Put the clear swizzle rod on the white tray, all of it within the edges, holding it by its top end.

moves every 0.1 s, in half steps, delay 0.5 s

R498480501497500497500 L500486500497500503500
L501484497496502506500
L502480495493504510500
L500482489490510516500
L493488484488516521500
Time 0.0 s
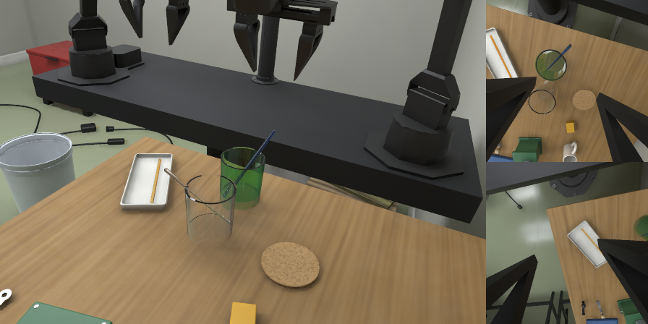C531 R462542429499600501591501458066 L516541385501600500591499458066

L485490476484522527500
L477494473481528531500
L471496469480532533500
L467496467479534536500
L466496465478534539500
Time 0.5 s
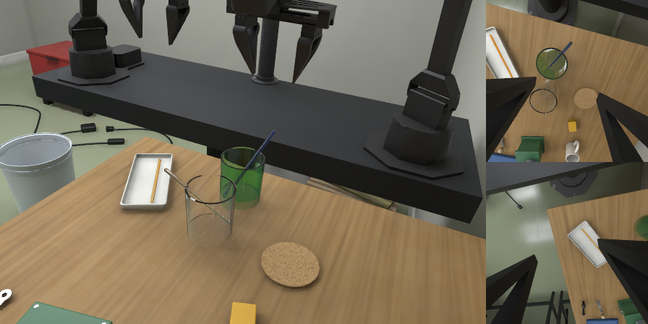C531 R462542429499600501591501458066 L515542384499600498589500455066

L466496465478534539500
L466502465479534536500
L466510465480532533500
L468516464480532533500
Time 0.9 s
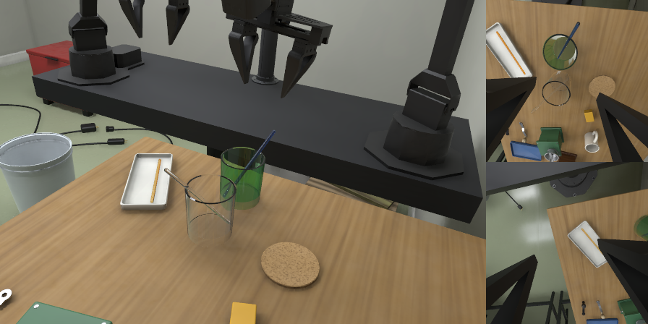C531 R462541429499600501591501458066 L511546380486599492581507441066

L467524462481532531500
L467526460481532531500
L464526459481532531500
L466528458483532530500
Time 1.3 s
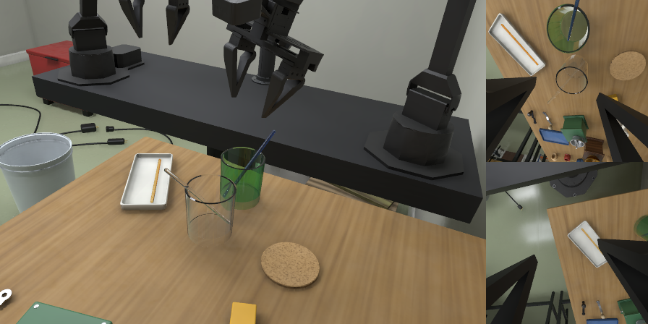C531 R462541429499600501591501458066 L505551374469594488566512426066

L467526460483532530500
L467522460483530530500
L461520463484528532500
L458516466485524529500
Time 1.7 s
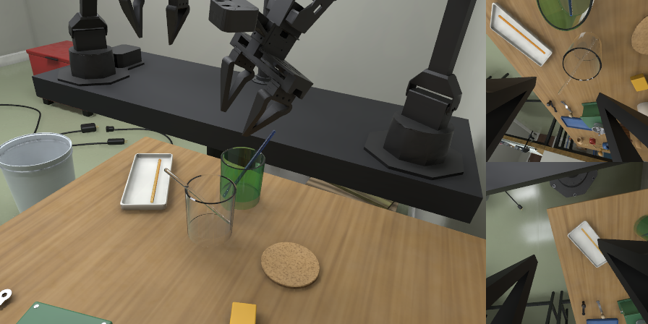C531 R462541429499600501591501458066 L500555369452586486548513413066

L458516471486518526500
L464512479489512520500
L468506484492508517500
L477500488496504511500
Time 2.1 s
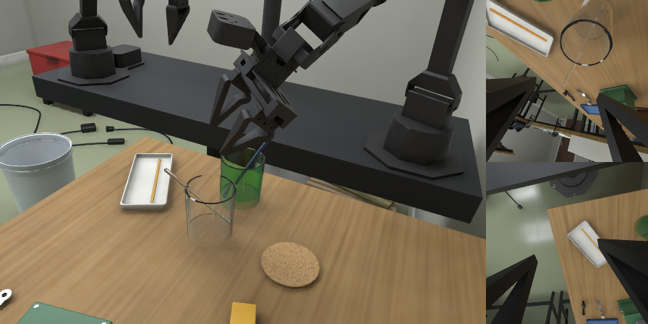C531 R462541429499600501591501458066 L495559364439578488530509405066

hold
hold
hold
L494486492497500503484
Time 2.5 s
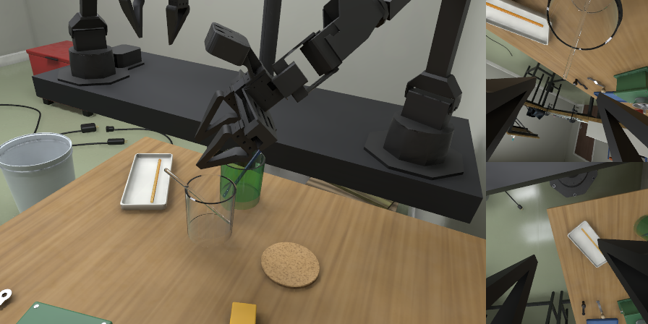C531 R462541429499600501591501458066 L489563360427568492515504401066

L490490493
L484496494
L477508497497502503500
L467520500
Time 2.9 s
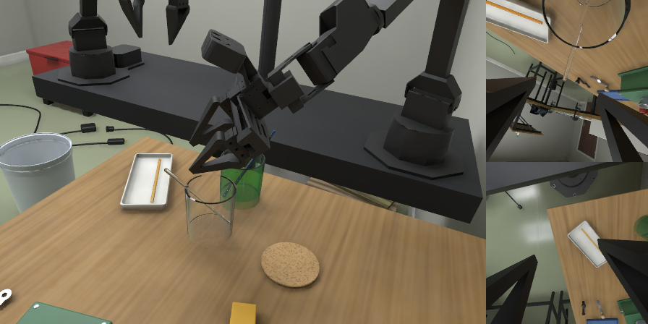C531 R462541429499600501591501458066 L487564360425566493513504401066

L461528500
L460532498
L463526497500502504500
L471516498
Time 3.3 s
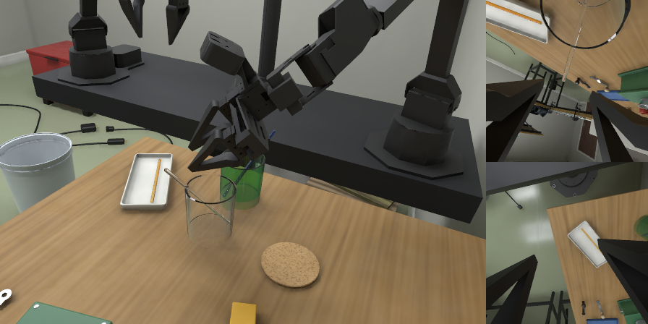C531 R462541429499600501591501458066 L487565360425566493513504401050

L479504497
hold
L488488497
L489484496497500503460
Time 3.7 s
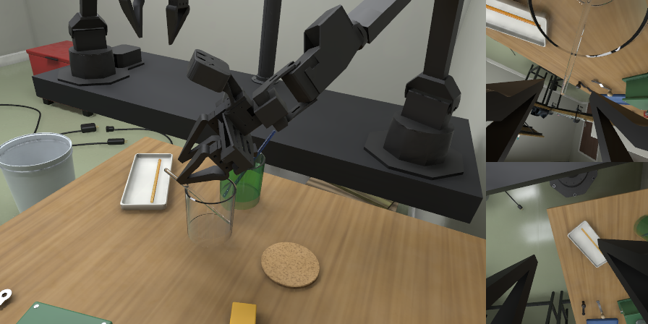C531 R462541429499600501591501458066 L482572360425566493512503401050

L490484498497500503460
L490484498497500503460
hold
hold
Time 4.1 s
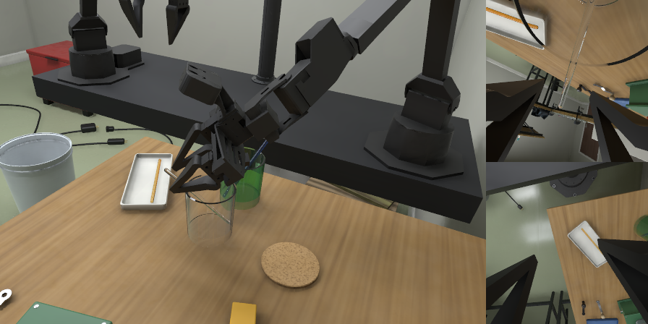C531 R462541429499600501591501458066 L480575360425566495511504401050

hold
L488478499
L484468498498502501500
L474452496500500500500
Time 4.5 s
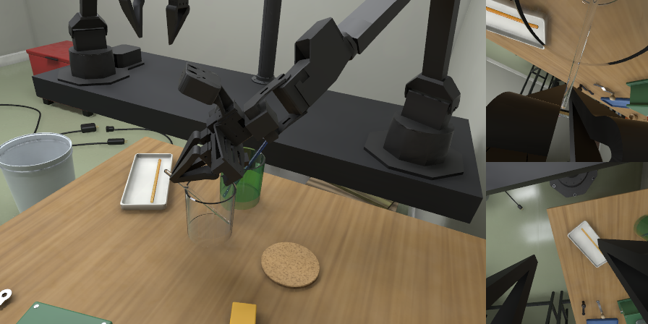C531 R462541429499600501591501458066 L480575360425566495511504401005

L467432491504498498500
L461412482509492496500
L459394472514484492500
L457390469518478487500
L459396468521472484500
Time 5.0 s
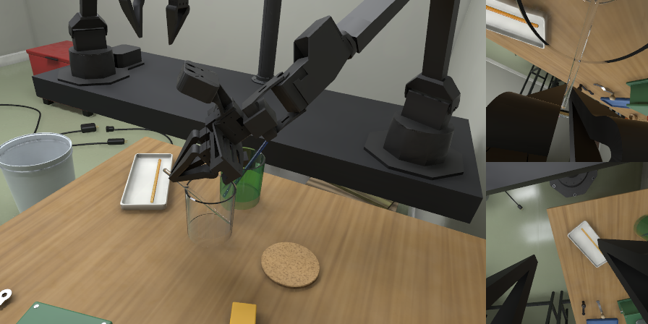C531 R462541429499600501591501458066 L479574360425566495511504401005

L466418478521466484500
L472444491520462482500
L478468505519460483500
L483484516517460484500
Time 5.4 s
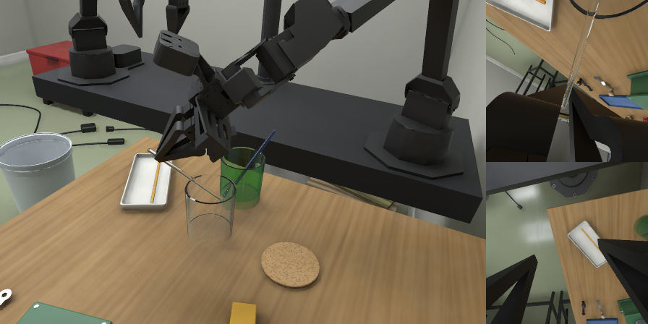C531 R462541429499600501591501458066 L474563357428570495518512402005

L488492523515458484500
L491496528515458484500
L490498531517458484500
L488500532517458484500
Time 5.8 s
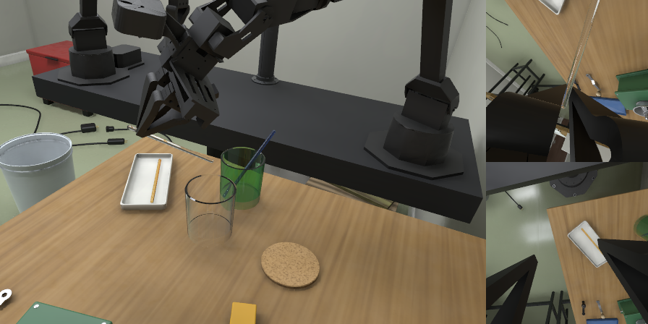C531 R462541429499600501591501458066 L470553354437578492539522411005

L485510535516456486500
L483520541514454487500
L481532546514454487500
L477538550512454488500
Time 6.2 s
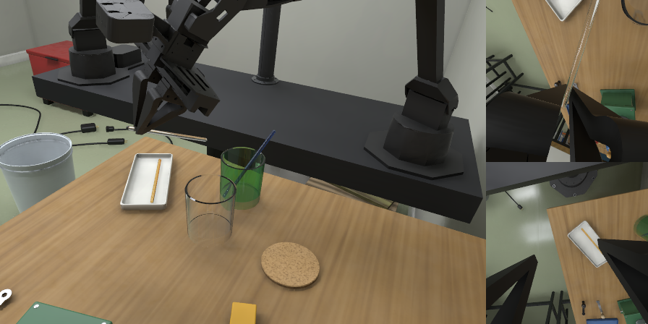C531 R462541429499600501591501458066 L469554357448585487561526425005

L473544552512454488500
L471548553513454490500
L469550553513454490500
L469552552513454490500
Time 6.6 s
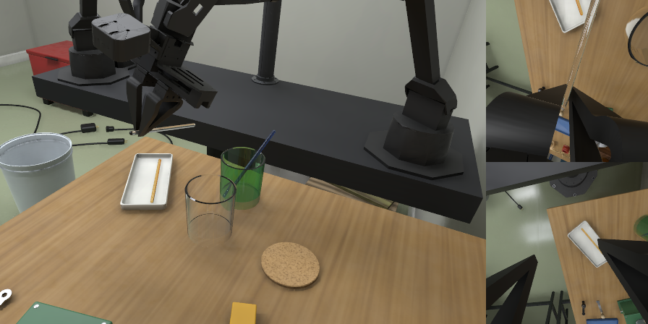C531 R462541429499600501591501458066 L468558363460590484580526447005

L470554551513456490500
L473558547513460490500
L478556543510466493500
L481550535509474496500
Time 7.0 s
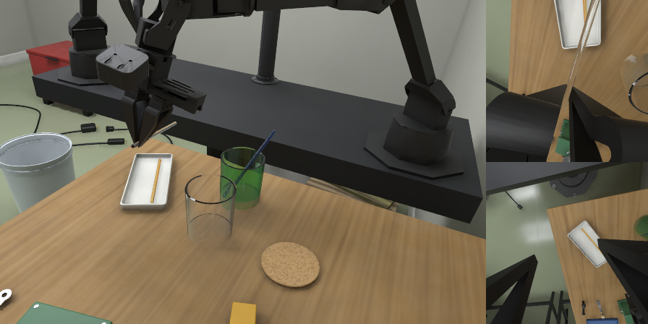C531 R462541429499600501591501458066 L464567370472594483593523472005

L483536525506482499500
L487520515505488502500
L488506508
hold
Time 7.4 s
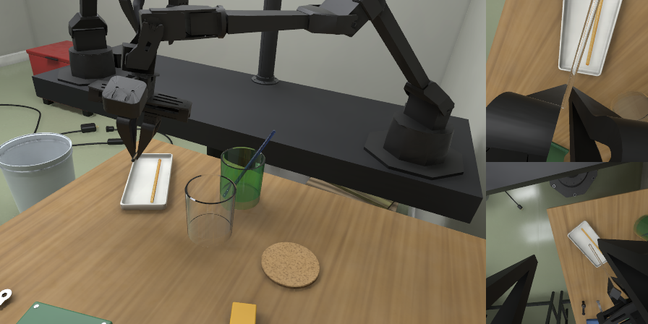C531 R462541429499600501591501458066 L461578378483597485598517498005

L490486502
hold
L492484501
L496494500496500502500
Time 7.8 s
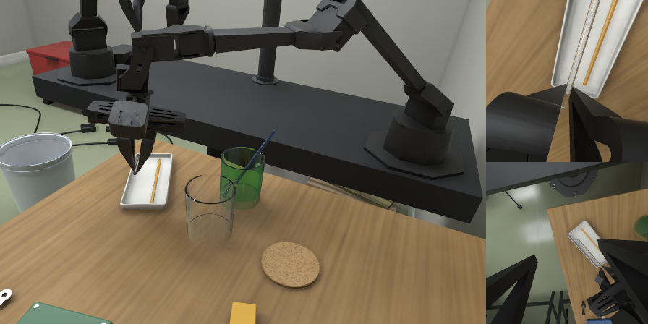C531 R462541429499600501591501458066 L459587381487598488599514508005

L500508500496500500500
L502522499
L501534502494500501500
L497540503
L495544504495500504500
L493540503
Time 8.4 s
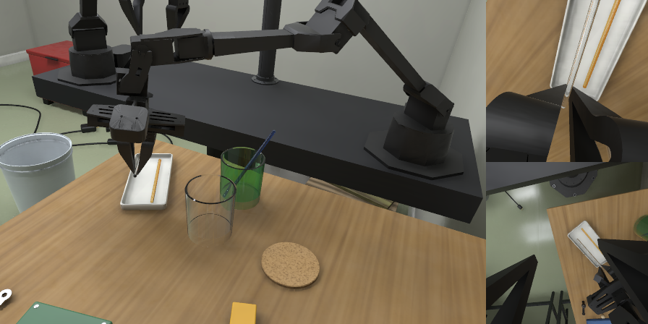C531 R462541429499600501591501458066 L459588381487598488599514509005

L495532502497502503500
L496520502
L496510502
L496502502
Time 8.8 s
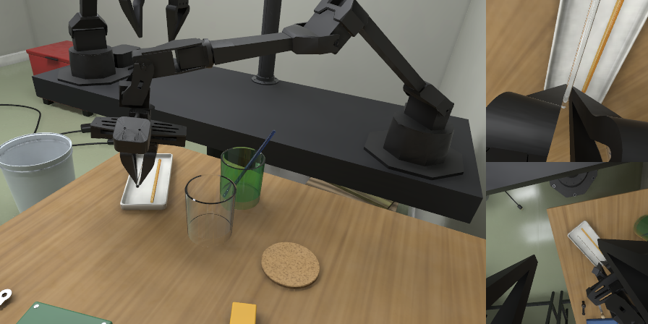C531 R462541429499600501591501458066 L460594381488598485599513509005

hold
hold
L496496502498500501500
hold
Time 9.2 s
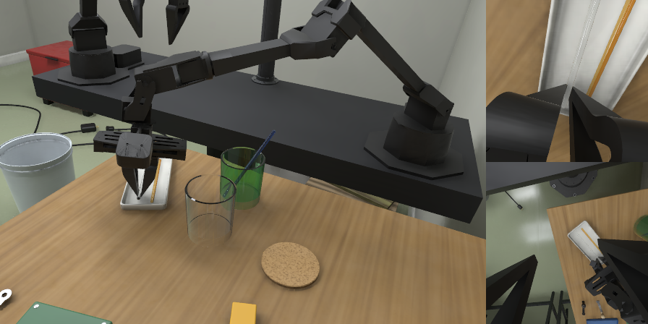C531 R462541429499600501591501458066 L460600382487598485599514509005

hold
L495494502499500503510
hold
L496494502
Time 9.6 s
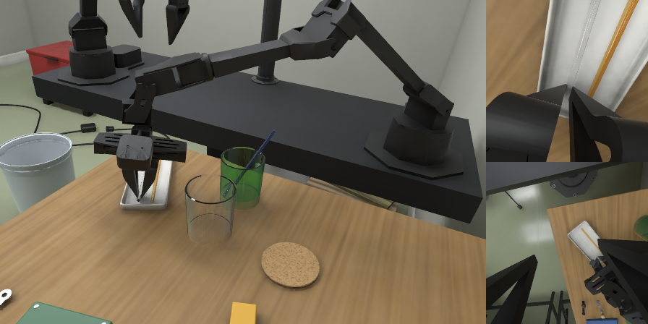C531 R462541429499600501591501458066 L460601382487598485599514509005

hold
L496488502
L495454502501502506500
L491418504501502513500
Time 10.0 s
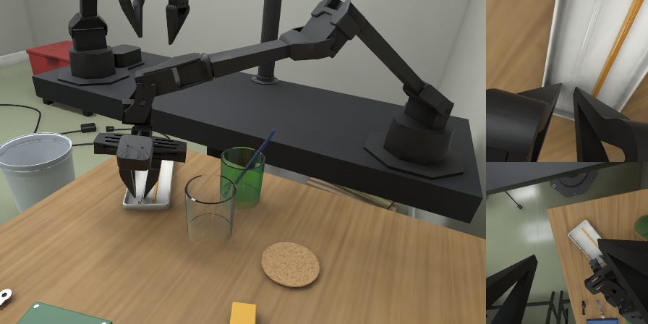C531 R462541429499600501591501458066 L459601382487598484599514509015

L494394507
L497370508
L500348509
L506340513497502512540
L511338515498502510540
L516342515498502510540
L518362510499502512521
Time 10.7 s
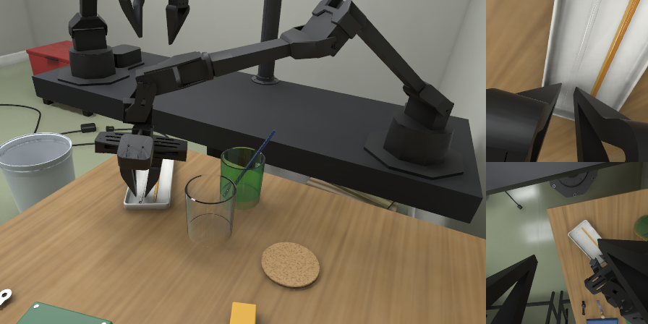C531 R462541429499600501591501458066 L460599382487598486599514508015

L511380504
L507404501
L504426500
hold
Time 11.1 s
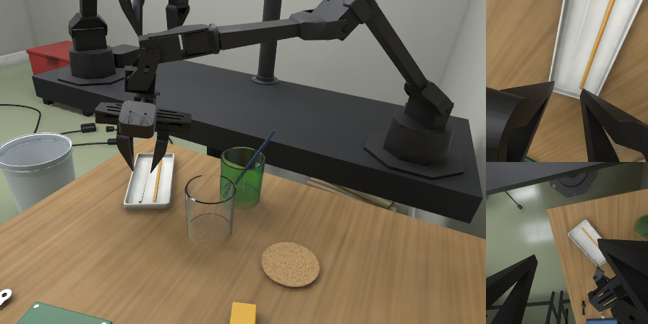C531 R462541429499600501591501458066 L462585384487598486599515508045

hold
hold
hold
hold
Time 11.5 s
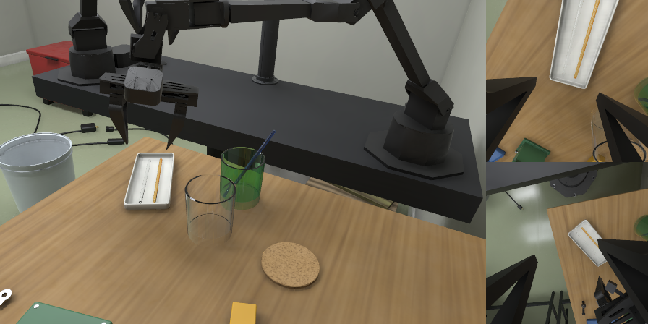C531 R462541429499600501591501458066 L464575385486598486599515508066

hold
hold
hold
hold
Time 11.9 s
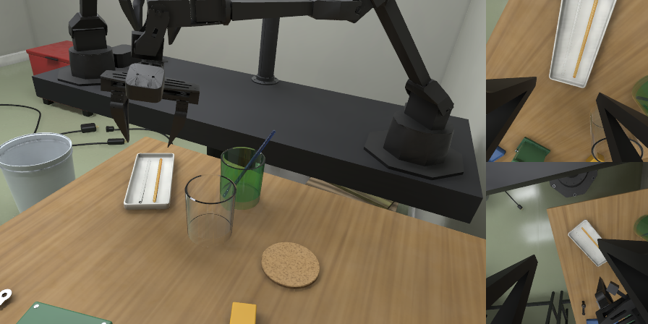C531 R462541429499600501591501458066 L465574385486598486599515508066

hold
hold
hold
hold
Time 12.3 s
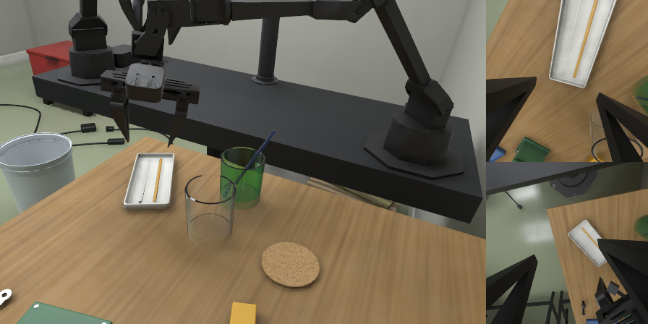C531 R462541429499600501591501458066 L465574385486598486599515508066

done
